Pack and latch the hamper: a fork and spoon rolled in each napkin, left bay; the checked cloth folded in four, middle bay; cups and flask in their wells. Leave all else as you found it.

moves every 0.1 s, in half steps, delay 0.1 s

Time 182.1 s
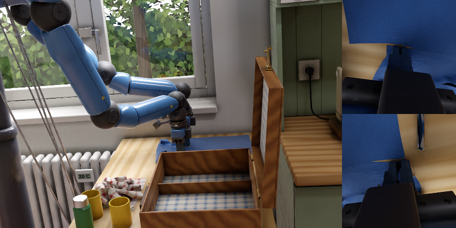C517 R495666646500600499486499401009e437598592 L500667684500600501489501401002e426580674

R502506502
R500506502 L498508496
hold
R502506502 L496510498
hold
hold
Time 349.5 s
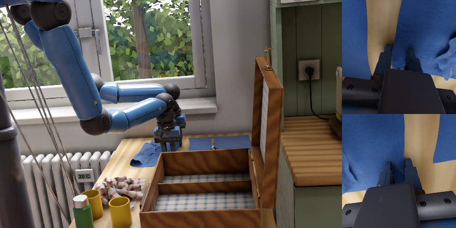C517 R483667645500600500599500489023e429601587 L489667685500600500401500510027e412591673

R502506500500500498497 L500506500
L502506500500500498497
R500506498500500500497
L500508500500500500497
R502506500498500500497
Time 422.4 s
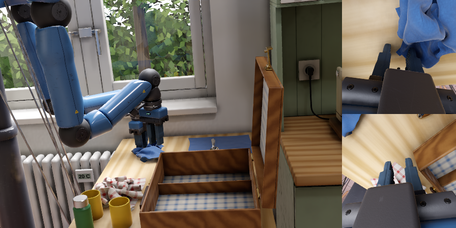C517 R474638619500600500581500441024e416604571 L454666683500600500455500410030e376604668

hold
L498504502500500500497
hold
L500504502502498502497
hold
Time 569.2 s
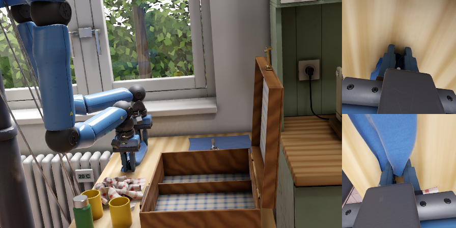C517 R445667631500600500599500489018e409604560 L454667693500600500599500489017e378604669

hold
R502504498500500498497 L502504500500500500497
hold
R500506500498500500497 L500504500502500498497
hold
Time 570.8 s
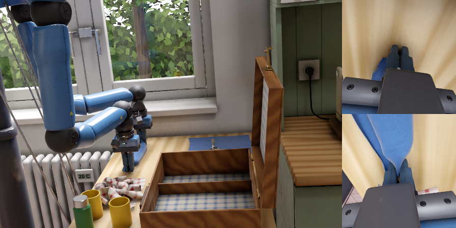C517 R445667631500600501599500490009e409604559 L454667693500600500599500489006e378604669

R502504500
hold
L500506500
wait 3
L500504502
hold
L500506500
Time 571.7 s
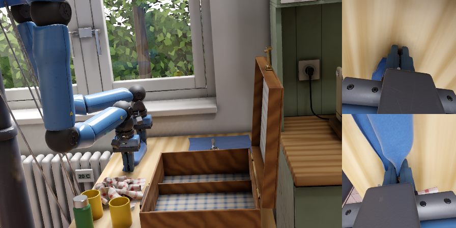C517 R445667631500600501599500490009e409604560 L454667693500600500599500489007e378604669

hold
hold
hold
L500504502
hold
L500506500
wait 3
L500504502
hold
L500506500
hold
hold
L500504500
hold
hold
L500506502
hold
hold
L500506500500500500490
hold
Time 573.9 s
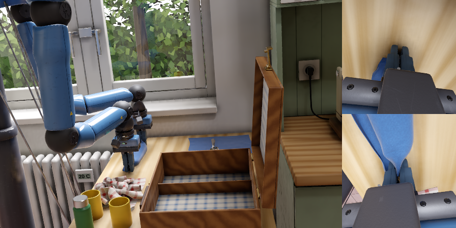C517 R445667631500600501599500490009e409604560 L454667693500600500599500489007e378604669

hold
hold
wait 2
R502500500 L502500500
R502494500 L502496500
R504486500 L504486500
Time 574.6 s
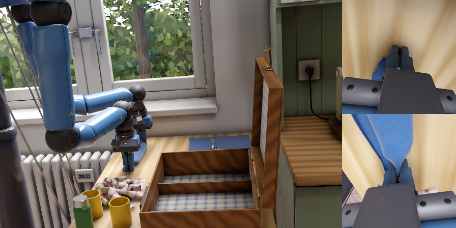C517 R445666631500600500599500490009e409604560 L454666693500600500599500489006e378604669

R504480502 L504478498
R504478502 L504476498
R504476502 L504476498
R506476500 L506478498
R508478501 L508478497
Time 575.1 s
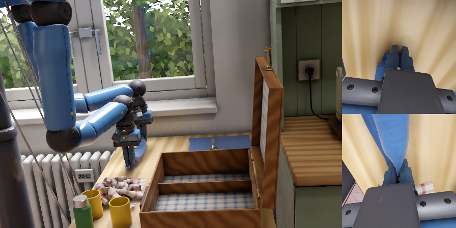C517 R446661631500600500599500490008e409604560 L455661692500600500599500489006e378603669

R506484501 L508484497
R504490502 L504490500
L502494500
R500498500
hold
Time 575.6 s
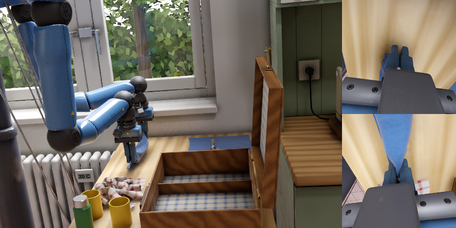C517 R448658631500600500599500489008e409604561 L456658692500600500599500489006e380603670

hold
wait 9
R500500500500500500497
hold
hold
R500498500500500500504
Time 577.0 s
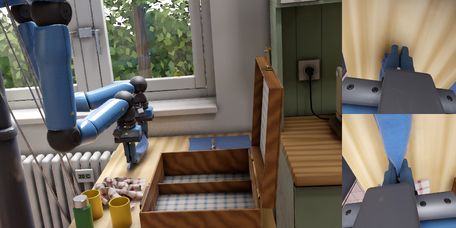C517 R448658631500600500599500490008e409604561 L456658692500600500599500489006e380603670

hold
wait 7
R500500498500500500490
hold
hold
hold
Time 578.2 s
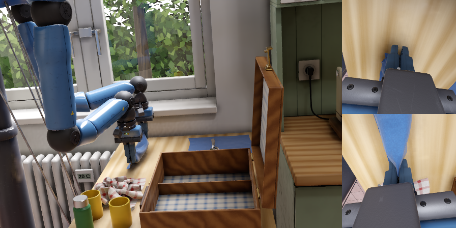C517 R448658631500600500599500490007e409604561 L456658692500600500599500489006e380603670

R502494502500502500500 L504496500
R506486503500504498500 L510488501500502500500
R512478505500506498500 L520478502500504498500
R519470506502508498500 L531468505500508498500
R523466506502508498500 L537464505500510498500
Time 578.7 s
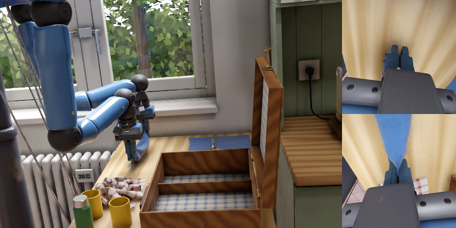C517 R449655632501600500599499487006e410604562 L459655692501600500599499487006e382603670

R523464508502510496500 L537464505500510498500
R521466508502512496500 L539464505500510498500
R521466508502512498500 L541466505500510498500
R521468508502512500500 L543468504500512498500
R521470510504512500500 L545470504500512496500
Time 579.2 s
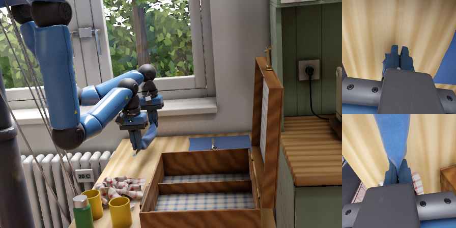C517 R455646634503600502597497477006e412604566 L469646693502600500597498478006e392600673

R519472512504514498500 L545472504500514496500
R517474513504514500500 L544472502502514496500
R517474513504514500500 L546472502504514496500
R519474512506516500500 L546474502504516496500
R517474515506516500500 L546476502504516496500
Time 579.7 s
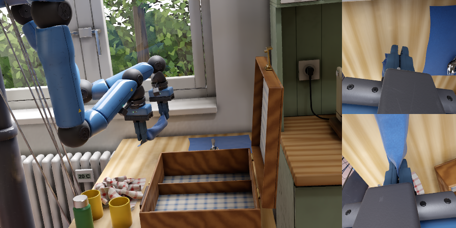C517 R461638637504600505594498465006e415604571 L482638694506600500594495465006e402596675

R515478517506516501500 L548476502504516496500
R518478519508516501500 L548478502505516494500
R518478519508518501500 L548478502505516494500
R516480519508518501500 L548480500506518496500
R516482521508518501500 L550480500508518495500
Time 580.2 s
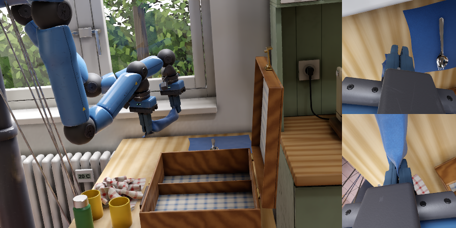C517 R466632642505599511587501450006e419604576 L495632695510599503587493451006e413590676

R516484521508518501500 L548482500507518493500
R516484521508518501500 L548484498507518493500
R512486519508514501500 L540486497508516495500
R507490513506510501500 L528490498506510496500
R505494508504506500500 L516494499502506498500
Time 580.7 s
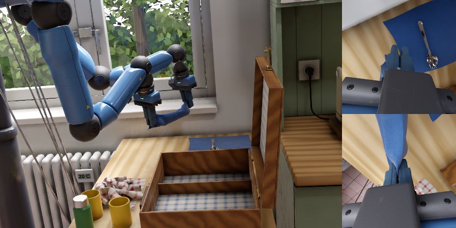C517 R470628647505598517578507437006e422604580 L508628694516598508577493437006e421584676

R502498504502504500500
hold
hold
hold
hold
B500500497
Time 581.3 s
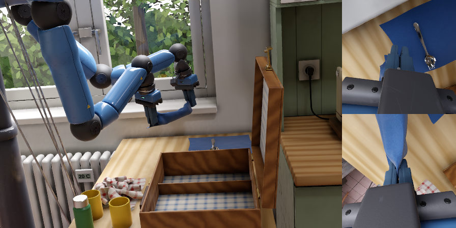C517 R470627648506598519575508435006e422603580 L510627694517598508576493435006e423583676

B500500490
B500500478
B500500466
B500500456
B500500447
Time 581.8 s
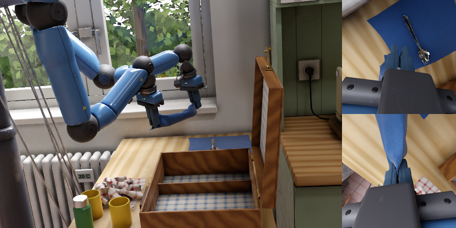C517 R473627641507598518570508429006e420603577 L516627683517598507570493429006e427583672

B500500439
B500500433
R498498498 B500500428
B500500424
B500500422
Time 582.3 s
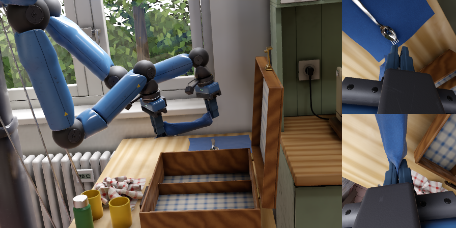C517 R478627614511598516550508414006e412603567 L530627645518598503550493414006e440583658

B500500423
B500500425
B500500429
B500500435
B500500442
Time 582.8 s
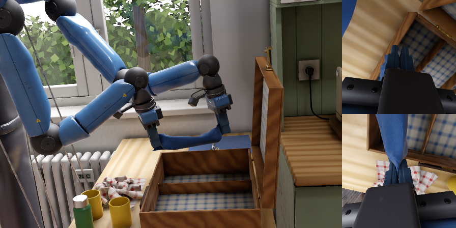C517 R475627584515598512524508403006e398603557 L534627598518598497524493403006e452583636

B500500450
B500500459
B500500470
B500500482
B500500493
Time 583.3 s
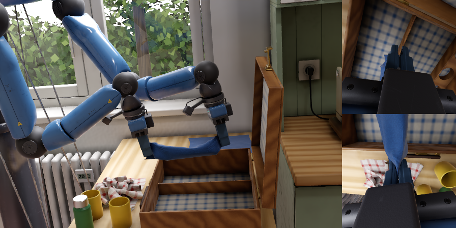C517 R470627567517598510508508401006e388603553 L530627572518598495508493401006e455583621

hold
hold
hold
hold
R500500500
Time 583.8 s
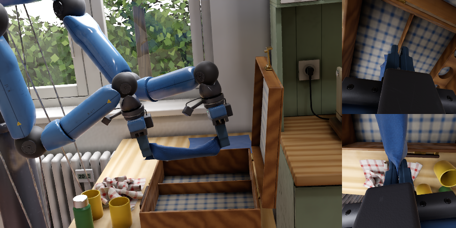C517 R470627567517598509508508401006e388603553 L530627572518598494508493401006e455583620

R504500506502502502500 L506498500502502500500
R511498513504504504500 L512500503502506498500
R520500522508506505500 L521502506504510498500
R527504530511508507500 L527504506504510498500
R529506530511510507500 L531504505504512498500
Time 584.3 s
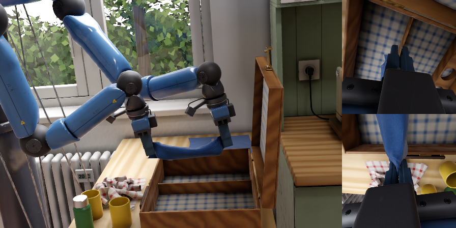C517 R473627571514598513504513401006e391603553 L534628573519598496503495400006e457582620

R529506530511510509500 L527506506506512498500
R526510528511510509500 L525508506506510496500
R524514528509508509500 L523514506504510498500
R520520524507506509500 L519522506502508498500
R516526521505506510500 L515526507502506498500
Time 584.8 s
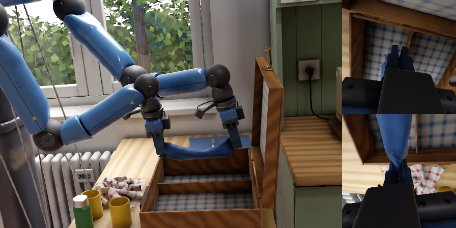C517 R480631578507598521494521403006e401600555 L541631574520598498493499400006e461578619

R509534515503504508500 L509534507500504500500
R505536510500502506500 L506536505500504500500
R503538508500502504500 L502538504
R502540506 L500538504
R500540504500500502500 L500540504
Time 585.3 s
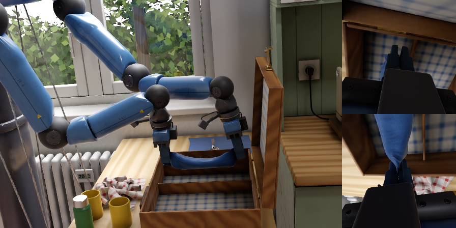C517 R483641582501597523490523403006e405599556 L543641576521598498489500401006e463576619

R500540504500500502500 L500540504
R500540504500500502500 L500540504
R500538504500500502500 L500538504
R500528502 L498528502
R500518502 L498518502
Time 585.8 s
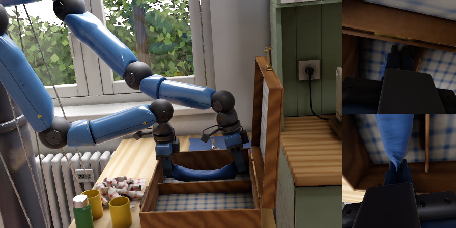C517 R483652583499597523489522403006e405599556 L543652577521598498489500401006e465575618

R498508500
hold
L500498500
hold
hold
hold
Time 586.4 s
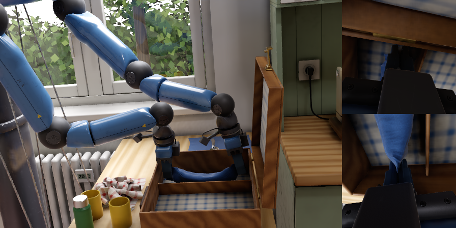C517 R483654583499597523489522403006e405599556 L543654577521598498489500401006e465574618

L500498498
hold
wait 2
R500504502 L500502502
R500508504 L500508504
R501512508 L499512508
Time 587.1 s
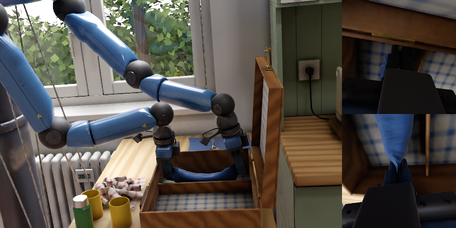C517 R483654583499597523489522403006e405599556 L543654577521598498489500401006e465574618

R501514510 L499514510
R501514514500502500500 L501514514
R499514516 L501510516
R501510518 L501510516
R501508518 L501508518
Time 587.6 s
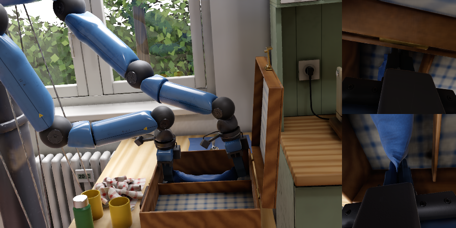C517 R483658586499597523488522403006e405599557 L543657580521598498490500401006e466574619

R501506518 L502504520
R502506520 L500504520
R502506520 L502504520
R502506520 L502504520
R502506520 L501502518
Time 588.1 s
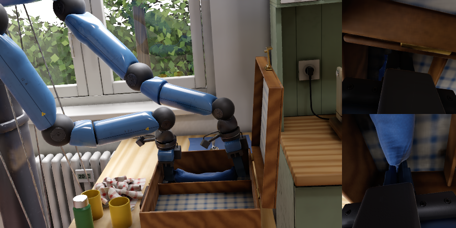C517 R484660591499597523488522403006e407598559 L544659585521598498490500401006e465577622

R501506518 L501502518
R501504514 L501502516
R501502510 L501500510
hold
hold
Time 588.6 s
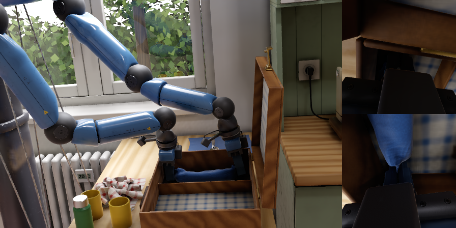C517 R484662596499597523488522403006e408597561 L544660589521598498490500401006e464579625

R500500500
hold
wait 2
R500500500500500500516 L500500500500500500516
hold
hold
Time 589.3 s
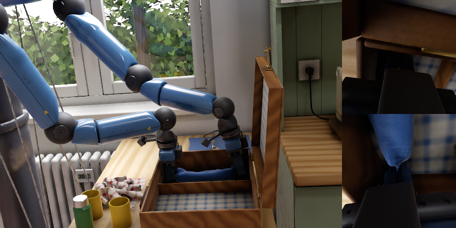C517 R484662596499597523488522403006e408597561 L544660589521598498490500401006e464578625

hold
hold
hold
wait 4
R498494500 L500494500
R498484500500498500500 L500484500
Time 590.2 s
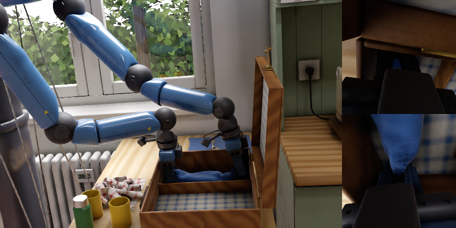C517 R484662596499597523488522403022e408597561 L545660589521598498489500401022e464578625

R496472500 L502472500
R496460500 L502462500
R498454500 L500456502
R500454500500500498500 L498454502
R500454500500500496500 L498454500
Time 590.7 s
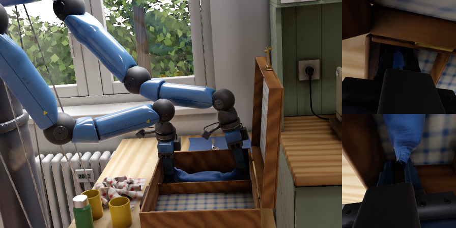C517 R484653596499597523489522403022e407598561 L545652589521598498489500401022e462581626

R500454502500500496500 L496456500
R498454500500500494500 L493456507500500502500
R498456498498500494500 L489458513
R496460494498500494500 L486460519500500504500
R496462494497500492500 L480466524
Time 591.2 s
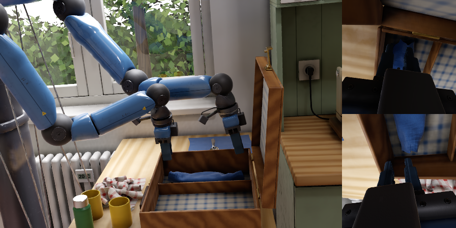C517 R484641596504598522490522403022e406598561 L543639591520598498489500401022e460583628

R494470495498500494500 L482472524500500504500
R496480496498500496500 L487482517
R498490496 L493490511
R500496498
L500498500
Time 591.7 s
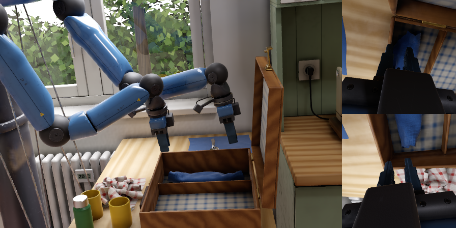C517 R483634594508598520491521403022e404599560 L539633596518598498489500401022e457586630

hold
hold
L495500512500492502508
L492500529498484504500
L490502547496476504500
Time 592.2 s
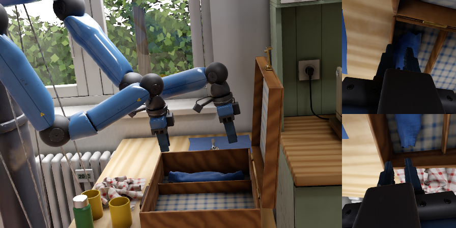C517 R483634594508598520491521403022e404599560 L539633597517599498492500400022e457586631

L489502559496468504500
L487504561496464504500
L487506561496464504500
L487506559496466504500
L487506559496466504500
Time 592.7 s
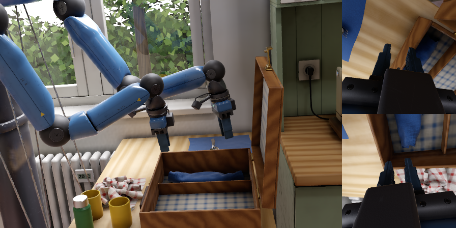C517 R483634594508598520491521403022e404599560 L536634612513599499521496402030e454590638

L489508557496466504500
L489508557497466506500
L489508557497466506500
L491508557498466504500
L490510553498466504500
